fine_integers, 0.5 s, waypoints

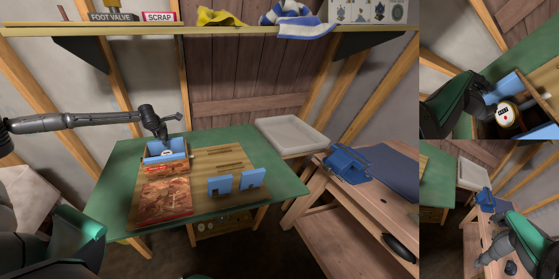R 397 -417 275, 0 0 -100, 100 0 0, 96, tips 15 -12 123, 21 106 124, 4 106 125, -13 107 122, -28 104 102. L 507 429 148, 1 0 -100, -83 -56 -1, 31, tips 15 -23 124, 21 -69 124, 4 -69 124, -13 -71 121, -27 -74 109. Base. Camera 91 31 571, 73 29 -62, 36 -93 -1
39665,-41703,27486,-22200,-22211,-4,9600,1495,-1203,12307,2111,10564,12424,395,10632,12532,-1254,10668,12163,-2815,10435,10223,50707,42948,14818,-27696,14704,-168,3126,1485,-2264,12412,2061,-6858,12424,363,-6923,12432,-1292,-7138,12133,-2737,-7401,10935,0,0,0

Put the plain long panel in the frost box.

39731,-41668,27465,-22195,-22208,4,9600,1492,-1200,12307,2112,10562,12425,393,10631,12533,-1256,10666,12164,-2816,10434,10224,50803,43017,14425,-27733,14730,-106,4053,1485,-1962,12412,2191,-7807,12576,454,-7631,12572,-1292,-7437,12133,-2737,-7701,10935,-3,9,0
